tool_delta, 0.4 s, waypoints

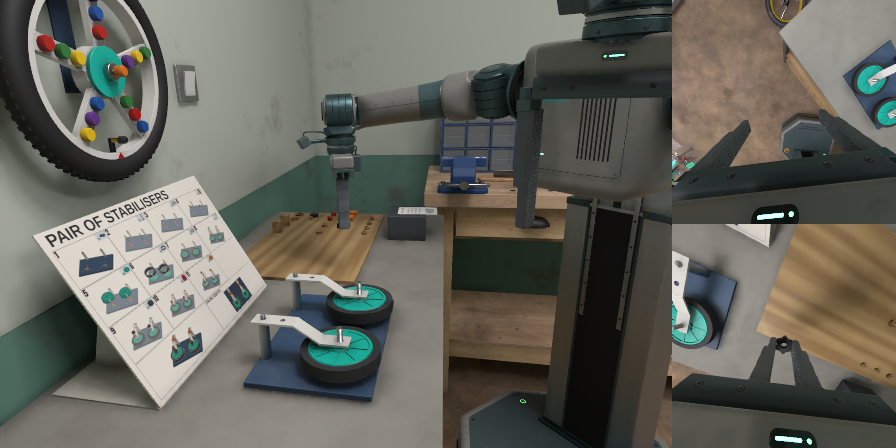R 5 310 1024, 0 100 1, -5 -1 100, 28. L 243 138 402, 0 100 0, -72 0 70, 128. Base. Camera 442, -1 29 96, 100 4 0

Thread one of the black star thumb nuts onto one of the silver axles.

R510367495501500502472 L500500500 B500500500
